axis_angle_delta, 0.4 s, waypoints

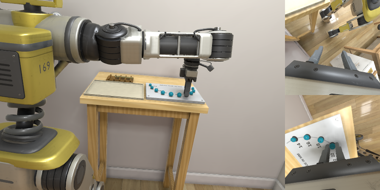R 401 -490 28, 0 -1 -100, -100 -4 0, 19. L 386 161 105, -46 -11 -88, -75 58 32, 60. Base. Camera -505 -369 358, 92 9 -38, 13 -99 9

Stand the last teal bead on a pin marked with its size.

right position: 0.0 0.1 -0.2; rotation: 0.65 0.76 -0.04 0.5; gripper: 3.4
left position: 0.0 0.0 0.0
base: 0.0 0.0 0.0
